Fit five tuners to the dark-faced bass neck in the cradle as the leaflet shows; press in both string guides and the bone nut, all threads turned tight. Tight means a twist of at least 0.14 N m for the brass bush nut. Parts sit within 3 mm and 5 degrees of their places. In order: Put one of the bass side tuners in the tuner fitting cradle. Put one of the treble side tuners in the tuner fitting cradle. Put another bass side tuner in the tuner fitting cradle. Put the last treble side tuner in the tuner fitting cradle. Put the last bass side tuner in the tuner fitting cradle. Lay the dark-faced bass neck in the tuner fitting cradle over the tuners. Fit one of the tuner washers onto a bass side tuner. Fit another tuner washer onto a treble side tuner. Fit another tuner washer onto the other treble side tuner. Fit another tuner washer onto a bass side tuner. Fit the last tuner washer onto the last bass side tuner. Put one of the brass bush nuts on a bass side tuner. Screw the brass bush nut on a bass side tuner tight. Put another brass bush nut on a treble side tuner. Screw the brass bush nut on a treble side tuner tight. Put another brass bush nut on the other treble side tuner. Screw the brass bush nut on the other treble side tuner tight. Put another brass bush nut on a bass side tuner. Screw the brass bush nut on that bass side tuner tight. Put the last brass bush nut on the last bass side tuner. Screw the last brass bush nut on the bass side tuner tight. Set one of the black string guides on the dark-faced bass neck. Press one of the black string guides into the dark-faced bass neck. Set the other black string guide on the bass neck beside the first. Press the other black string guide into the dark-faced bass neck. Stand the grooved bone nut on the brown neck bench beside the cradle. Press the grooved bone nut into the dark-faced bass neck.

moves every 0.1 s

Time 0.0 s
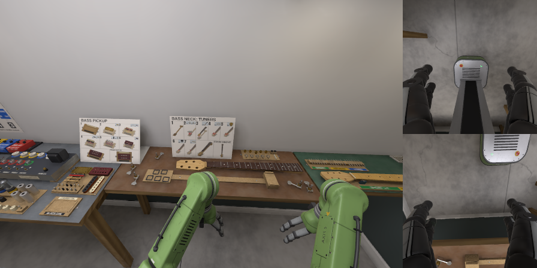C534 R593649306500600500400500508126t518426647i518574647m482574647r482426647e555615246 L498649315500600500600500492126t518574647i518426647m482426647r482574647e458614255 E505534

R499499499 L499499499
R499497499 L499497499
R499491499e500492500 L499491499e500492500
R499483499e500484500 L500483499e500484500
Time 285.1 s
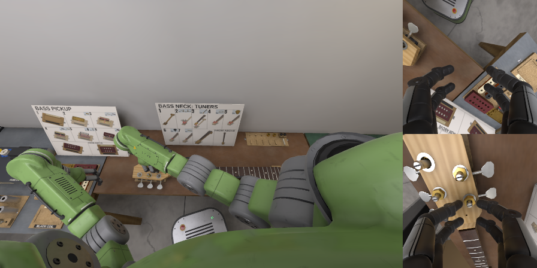C557 R440676318521598496519500598023t518481647i518519646m482519647r482480647e494606283 L374660288500600500422500437055t519536647i518464647m482464647r482535647e433615241 E484557

R501506500t500505500i500496500m500495500r500505500
R501503500t500505500i500496500m500495500r500505500
Rt500499500i500496500m500496500r500505500
Rt500503499i500497499m500497499r500503499
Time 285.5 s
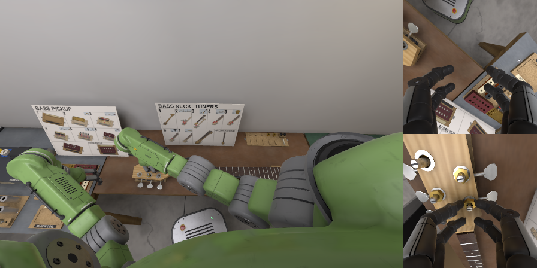C557 R440677318521598496517500599018t518483647i518517647m482515647r482485647e494607283 L374660288500600500422500437055t519536647i518464647m482464647r482535647e432615241 E484557

Rt500508497i500491496m500492496r500508496
Rt500512495i500486494m500486494r500513494
R502500499500504500500t500513495i500485494m500487494r500513494
R501500497500523500500e500498504 Le499501500
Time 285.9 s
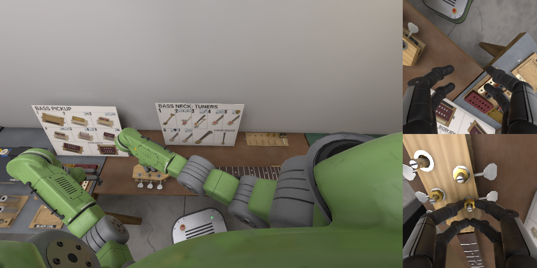C557 R440677318521598496519500598015t518484646i518515646m482506643r482494643e494607284 L374660288500600500422500437055t519536647i518464647m482464647r482535647e432615241 E484557

R499500495501545500500m500493497r500507497
R498500494501556500500i500485494
R497500495500558500500
R496500496500557500500
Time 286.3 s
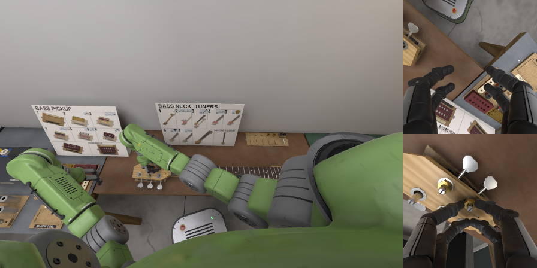C557 R438677316513598484580500560014t518485646i518515646m482506643r482494643e496610285 L374660288500600500422500437055t519536647i518464647m482464647r482535647e432616241 E484557

R495500497500558500500
R495500498500558500500
R495500499500557500500
R495500501500557500500
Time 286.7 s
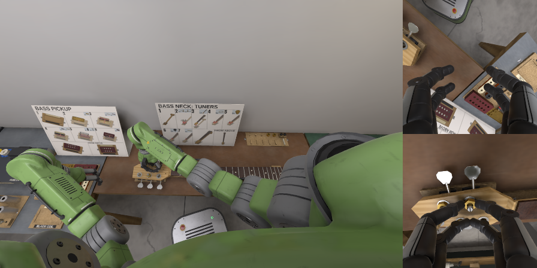C557 R435677315496598479598500481014t518485646i518516646m482506643r482494643e501617284 L374660288500600500422500437055t519536647i518464647m482464647r482535647e432616241 E484557

R495500502500558500500
R496500503500558500500
R496500504501558500500
R497500505501558500500
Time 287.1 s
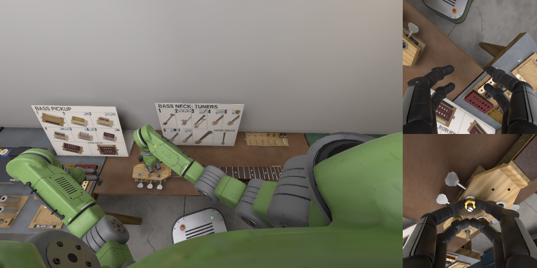C557 R433678317483598490550500414014t518485646i518516646m482506643r482494643e507624280 L374660288500600500422500437055t519536647i518464647m482464647r482535647e432616241 E484557

R499499505500558501500
R500499506500557501500
R501499506500557500500
R502500506500558500500
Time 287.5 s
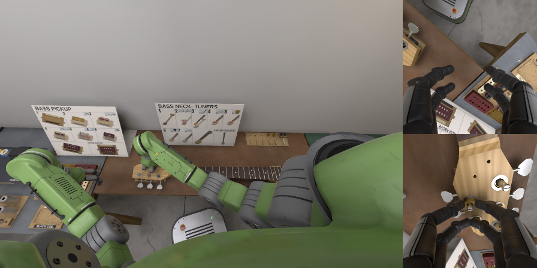C557 R432677320481598506469500405014t518485646i518516646m482506643r482494643e510627276 L374660288500600500422500437055t519536647i518464647m482464647r482535647e432616241 E484557

R504500505500559500500
R505499504500558500500
R506499503500558500500
R506499502500558500500
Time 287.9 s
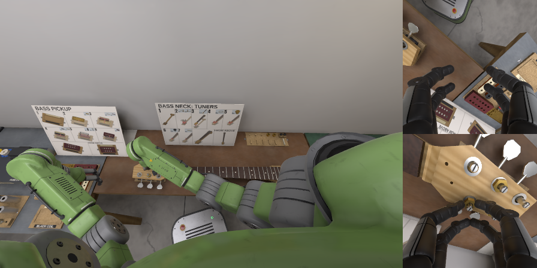C557 R434678323492598519408500460014t518485646i518515646m482506643r482494643e507628275 L374660288500600500422500437055t519536647i518464647m482464647r482535647e432616241 E484557

R507499501500558500500
R507500499501558500500
R507499499501554500500t501508497i499488496m500495498r500505498
R504495499500534500500t500503499i500496499m500498499r500502499
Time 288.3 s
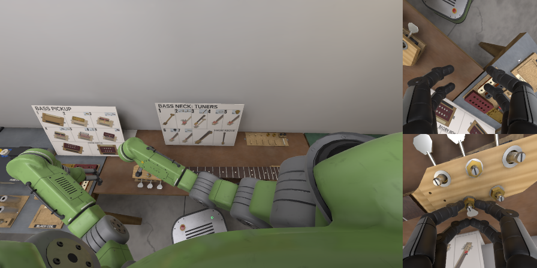C557 R438677323508598519408500540014t518485646i518515646m482506643r482494643e501625277 L374660288500600500422500437055t519536647i518464647m482464647r482535647e432616242 E484557

R502491500500510500500t500499500i500501500m500501500r500499500
R498488501500479500500m500501500r500499500
R496489501500455500500t500499499i500503500m500502500r500498500
R496494499500444500500t500497500i500504500m500507501r500493501
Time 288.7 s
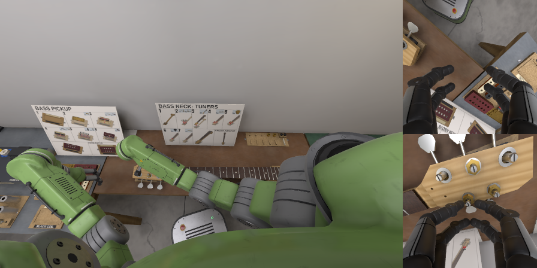C557 R437674323504598520402500520017t518483646i518516646m482508643r482492643e503625276 L374660288500600500422500437055t519536647i518464647m482464647r482535647e433616241 E484557

R495497499500441500500m500509502r500491502
R495499498500441500500m500509503r500491503
R495500496500441500500m500507502r500494502
R496500495500442500500r500496501
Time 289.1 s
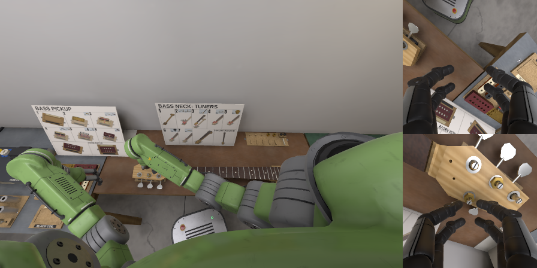C557 R433673322487598516421500438022t518481646i518519646m482517646r482483646e508627276 L374660288500600500422500437055t519536647i518464647m482464647r482535647e432616241 E484557

R497500494500442500500i500501501r500498501
R498499493500442500500
R500499493500442500500
R502499492499441500500
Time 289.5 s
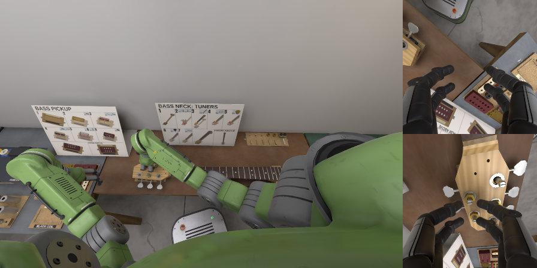C557 R432673320480598504484500401023t518481646i518520647m482519646r482481647e509626278 L374660288500600500422500437055t519536647i518464647m482464647r482535647e432616241 E484557

R503499493499441500500
R504499493500441501500
R505499494500442501500
R506499495500442500500
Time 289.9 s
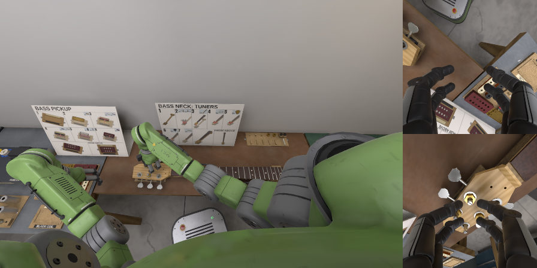C557 R433673316486598485573500431023t518481646i518520647m482519646r482481647e506621282 L374660288500600500422500437055t519536647i518464647m482464647r482535647e432616241 E484557

R507499496500441500500
R508499497500441500500
R508499499500441500500
R508499501500442500500
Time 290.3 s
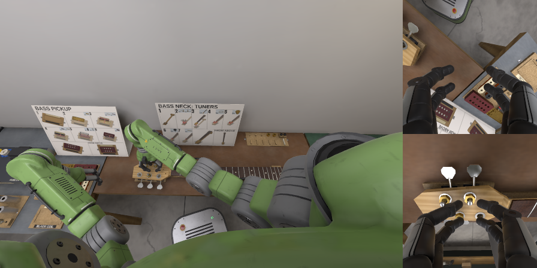C557 R436673315500598479600500500023t518481646i518520647m482519646r482481647e499613285 L374660288500600500422500437055t519536647i518464647m482464647r482535647e432616241 E484557

R508499502500442500500
R507499503500441500500
R506500504500441500500
R504502505500441501500
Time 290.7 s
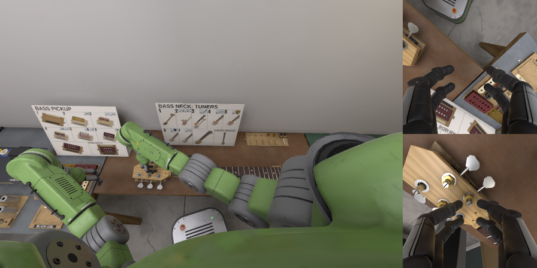C557 R440674317518598488557500582023t518481646i518520647m482519646r482481647e495607285 L374660288500600500422500437055t519536647i518464647m482464647r482535647e433616241 E484557

R504505505500445500500
R503508503500466500500
R502509500500487500500t501502501i500497500m500498501r500503500
R501506500t501504501i500494500m500496501r500505500
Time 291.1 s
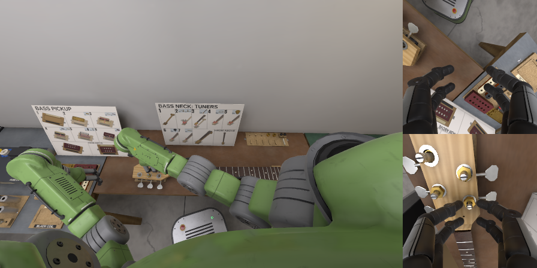C557 R440677319521598498508500600023t518481646i518520647m482519646r482481647e494606283 L374660288500600500422500437055t519536647i518464647m482464647r482535647e432616241 E484557

R501502500t500505500m500496500r500505500
Rt500502499i500498499m500498499r500502499
R502501499t500506497i500492497m500493497r500506497
Rt500510496i500486494m500488495r500512495
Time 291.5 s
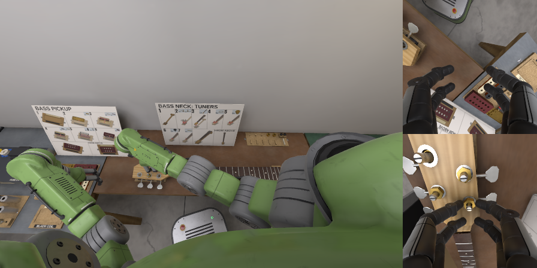C557 R440677319521598498507500600019t518482647i518518647m482515646r482486646e494606283 L374660288500600500422500437055t519536647i518464647m482464647r482535647e432616241 E484557

Rt500513495i500483493m500486494r500514494
R502501499500504500500r500510496
R501501496500524500500t500513495i500482493r500507497
R500500495500545500500i500485494
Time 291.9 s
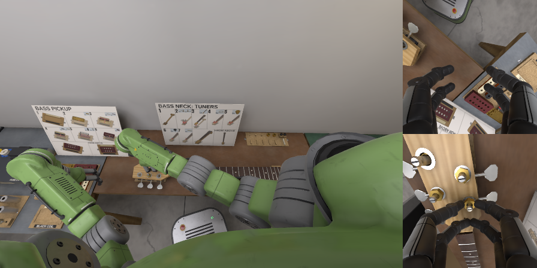C557 R440677318520598496521500598014t518484646i518515646m482507643r482494643e494607284 L374660288500600500422500437055t519536647i518464647m482464647r482535647e432616241 E484557

R498500494500556500500m500493498
R497500494500558500500
R497500495500558500500
R496500496500558500500
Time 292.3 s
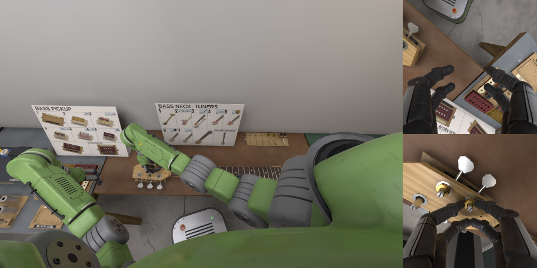C557 R438677315511598482586500551014t518485646i518515646m482506643r482494643e497611285 L374660288500600500422500437055t519536647i518464647m482464647r482535647e432616241 E484557

R495500497500558500500
R494500498500558500500
R495500500500557500500
R495500501500557500500
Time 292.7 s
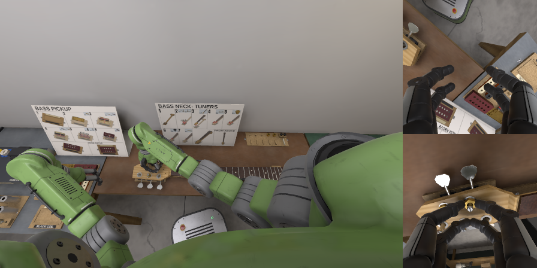C557 R435677315496598480598500479014t518485646i518516646m482506643r482494643e502619284 L374660288500600500422500437055t519536647i518464647m482464647r482535647e432616241 E484557

R495500502500558500500
R496500503500558501500
R497500505500557501500
R498500505500558500500
